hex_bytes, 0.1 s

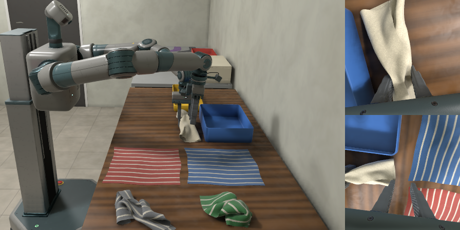R 101 549 1317, -9 100 0, 0 0 -100, 40. L 74 655 1509, 0 100 0, -100 0 0, 36. Base. Camera 676, 1 37 93, 100 -2 0

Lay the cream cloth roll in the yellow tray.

800800800800800800B057F68137A8800800800C11800800800
